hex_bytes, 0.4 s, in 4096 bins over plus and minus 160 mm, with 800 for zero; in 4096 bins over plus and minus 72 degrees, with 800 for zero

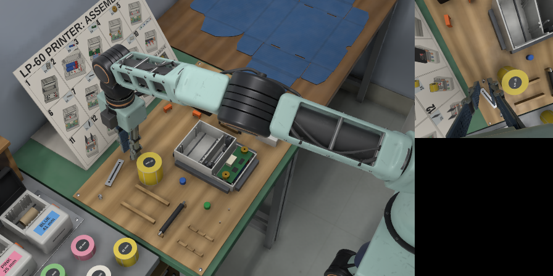R -188 1045 772, 0 100 -1, 75 -1 -66, 23. Base. Camera 1093, 0 79 61, 100 0 0

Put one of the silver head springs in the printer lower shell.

8027ED8888128027FFD5D800800800
